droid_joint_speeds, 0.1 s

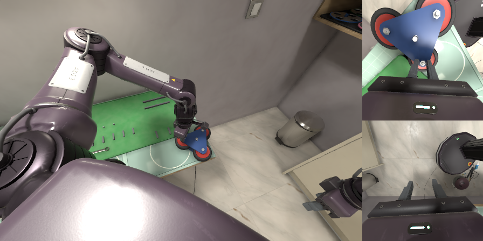R joints 119 69 -127 126 -77 3 89, 371 -290 974, 0 1 -100, -82 57 0, 50. L joints 95 43 -122 107 -61 -5 -113, 422 198 858, 0 0 -100, -100 -9 0, 21. Torso joints 773. Base. Head 30 54. Camera 118 36 1474, 51 29 -81, 50 -87 0

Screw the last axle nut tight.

[0.00, 0.00, 0.00, 0.01, 0.00, 0.00, 0.00, 0.54, -0.25, 0.11, 0.35, 0.00, -0.22, -0.16, 2.14, 0.81, 0.000, 0.000, 0.000, 0.00, 0.00, 0.00]
